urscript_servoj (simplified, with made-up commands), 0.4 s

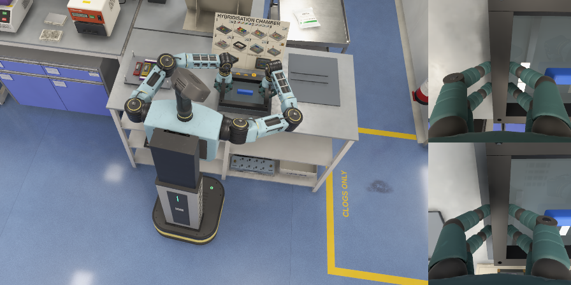R joints 69 61 -66 93 -100 95 114, 502 -341 55, 0 0 -100, -10 100 0, 18, tips 19 -17 130, 19 17 131, -19 17 131, -19 -17 131. L joints 96 -7 -103 63 -79 81 -16, 479 -95 54, 0 0 -100, 10 -100 0, 18, tips 19 17 131, 19 -16 131, -19 -16 131, -19 18 131. Torso joints 662. Base. Camera -747 -276 1660, 48 8 -88, 22 -97 3
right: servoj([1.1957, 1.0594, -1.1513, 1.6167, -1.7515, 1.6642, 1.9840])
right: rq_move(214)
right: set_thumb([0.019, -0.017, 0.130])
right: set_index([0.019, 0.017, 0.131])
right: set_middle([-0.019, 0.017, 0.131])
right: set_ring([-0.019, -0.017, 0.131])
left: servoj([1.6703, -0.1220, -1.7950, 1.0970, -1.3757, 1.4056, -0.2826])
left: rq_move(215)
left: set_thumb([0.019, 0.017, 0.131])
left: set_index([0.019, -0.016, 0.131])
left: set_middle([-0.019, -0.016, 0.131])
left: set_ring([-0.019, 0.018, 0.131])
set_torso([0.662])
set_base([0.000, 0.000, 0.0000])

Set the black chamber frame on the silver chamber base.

right: servoj([1.2116, 1.0611, -1.1427, 1.6234, -1.7430, 1.6875, 1.9884])
right: rq_move(248)
right: set_thumb([0.019, 0.001, 0.123])
right: set_index([0.019, -0.010, 0.118])
right: set_middle([-0.019, -0.010, 0.117])
right: set_ring([-0.019, 0.009, 0.117])
left: servoj([1.6905, -0.1142, -1.7813, 1.1107, -1.3659, 1.4208, -0.2754])
left: rq_move(248)
left: set_thumb([0.019, -0.003, 0.121])
left: set_index([0.019, 0.012, 0.116])
left: set_middle([-0.019, 0.011, 0.116])
left: set_ring([-0.019, -0.010, 0.117])
set_base([0.000, 0.000, -0.0001])
